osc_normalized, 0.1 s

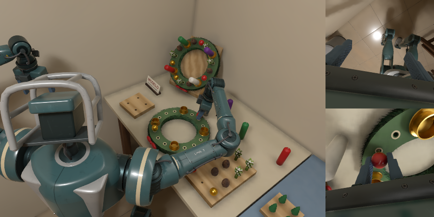R 538 -373 864, 1 24 -97, -100 8 1, 30. L 302 286 1084, 0 0 -100, 0 -100 0, 110. Base. Camera -350 -334 1716, 72 12 -68, 19 -98 2

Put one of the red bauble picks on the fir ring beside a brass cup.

[0.000, 0.000, -0.013, 0.000, 0.000, 0.000, 0.50, 0.000, 0.000, 0.000, 0.000, 0.000, 0.000, -1.00, 0.000, 0.000, 0.000]
